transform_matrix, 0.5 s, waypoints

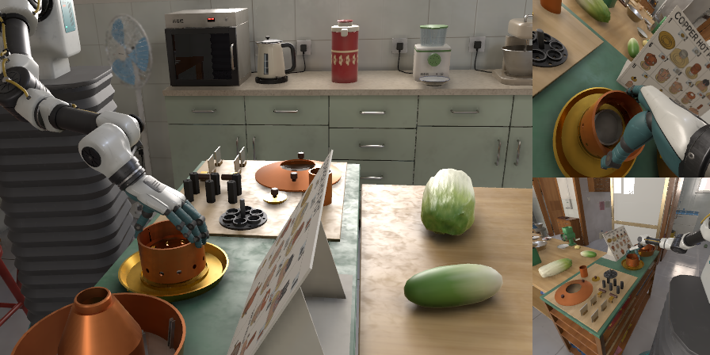R 441 -651 83, 2 0 -100, 98 -17 2, 96, tips 16 -23 117, 21 116 118, 4 116 120, -13 112 119, -28 107 100. Base. Camera 654 -1599 567, -2 93 -36, 100 0 -4
matrix: 0.173 0.985 0.022 0.441 0.985 -0.173 0.005 -0.651 0.008 0.021 -1.000 0.083; gripper: 0.096; thumb: 0.016 -0.023 0.117; index: 0.021 0.116 0.118; middle: 0.004 0.116 0.120; ring: -0.013 0.112 0.119; little: -0.028 0.107 0.100
base: 0.000 0.000 0.000

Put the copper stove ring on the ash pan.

matrix: 0.173 0.985 0.011 0.441 0.985 -0.173 0.000 -0.651 0.002 0.010 -1.000 0.069; thumb: 0.011 -0.006 0.122; index: 0.018 0.093 0.125; middle: 0.005 0.104 0.122; ring: -0.010 0.098 0.123
